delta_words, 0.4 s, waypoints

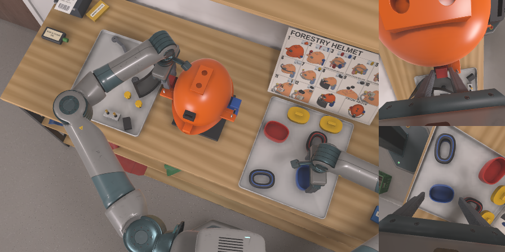R 347 1567 331, 0 100 0, 8 0 100, 110. L -153 1453 669, -1 100 0, -38 0 -92, 46. Base. Camera 1657, -5 95 32, 100 6 0

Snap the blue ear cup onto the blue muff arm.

R down 52 ccw 1 L right 0 tipaway 0 B500500500
